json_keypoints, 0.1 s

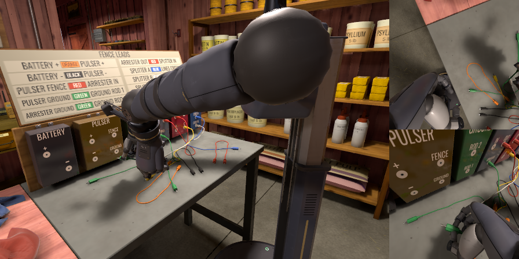R 580 3 94, 41 25 -88, -5 -95 -30, 1, tips 17 34 106, 19 57 108, 7 45 63, -10 42 56, -22 42 51. L 408 190 192, -27 -83 -48, -28 -41 87, 17, tips 17 -25 107, 17 -69 108, 7 -44 75, -10 -41 66, -21 -39 59. Base. Camera 294 769 471, 2 -95 -31, -100 -1 -2
{"right": {"points": [530.7, -27.7, 198.8, 580.5, 13.0, 96.9, 579.3, -7.4, 90.4], "thumb": [17.2, 34.2, 106.2], "index": [18.7, 56.6, 107.8], "middle": [6.7, 44.8, 62.9], "ring": [-9.8, 42.2, 56.0], "little": [-22.1, 42.0, 50.7]}, "left": {"points": [440.4, 290.1, 250.3, 402.8, 182.5, 208.5, 413.2, 197.6, 176.5], "thumb": [16.8, -24.5, 106.6], "index": [17.0, -69.1, 107.6], "middle": [6.6, -43.7, 74.6], "ring": [-9.9, -40.7, 65.7], "little": [-21.0, -39.4, 59.1]}, "base": [0.0, 0.0, 0.000]}

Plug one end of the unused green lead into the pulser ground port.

{"right": {"points": [520.4, -55.2, 188.9, 580.6, -20.2, 90.7, 575.4, -38.0, 83.2], "thumb": [19.7, 55.1, 93.8], "index": [22.8, 36.8, 94.4], "middle": [6.7, 44.8, 62.8], "ring": [-10.0, 42.1, 55.8], "little": [-21.7, 42.0, 50.6]}, "left": {"points": [440.3, 290.0, 250.7, 402.7, 182.5, 208.7, 413.1, 197.5, 176.9], "thumb": [16.8, -24.7, 106.6], "index": [16.8, -69.0, 107.6], "middle": [6.6, -43.7, 74.7], "ring": [-9.9, -40.7, 65.8], "little": [-21.3, -39.5, 58.6]}}
